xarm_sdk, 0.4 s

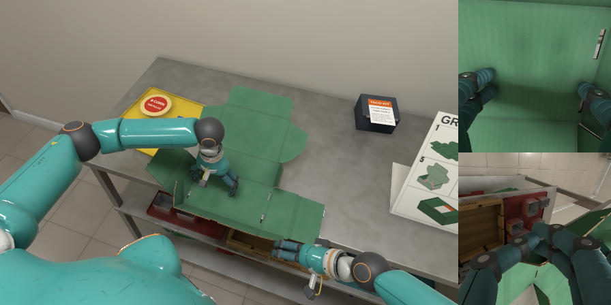R 322 -185 891, 18 71 -68, -19 70 69, 0, tips 0 -3 145, 12 5 147, -12 5 147. L 454 42 878, 2 -2 -100, 0 100 -2, 93, tips 0 57 145, 12 -53 146, -12 -52 147. Base. Camera 25 -158 1633, 58 21 -79, 34 -94 0
right.set_servo_cartesian([321.6, -185.0, 891.4, 134.7, 15.2, -179.6])
right.set_gripper_position(0)
right.move_thumb(0.0, -3.3, 144.7)
right.move_index(11.5, 5.2, 146.7)
right.move_middle(-11.5, 4.6, 146.6)
left.set_servo_cartesian([453.9, 41.7, 878.2, -179.1, 0.9, -180.0])
left.set_gripper_position(625)
left.move_thumb(0.0, 57.3, 144.7)
left.move_index(11.5, -52.8, 146.3)
left.move_middle(-11.5, -52.3, 146.6)
base.move(0.0, 0.0, 0.0)

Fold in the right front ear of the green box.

right.set_servo_cartesian([388.6, -178.9, 894.7, 135.0, 3.4, -179.5])
right.move_thumb(0.0, -1.8, 143.8)
right.move_index(11.5, 3.2, 145.3)
right.move_middle(-11.5, 2.8, 145.6)
left.set_servo_cartesian([454.2, 43.2, 864.1, -179.5, 0.7, -179.8])
left.set_gripper_position(599)
left.move_thumb(0.0, 53.4, 145.7)
left.move_index(11.5, -51.8, 147.0)
left.move_middle(-11.5, -52.3, 147.2)
base.move(0.1, 0.1, 0.0)
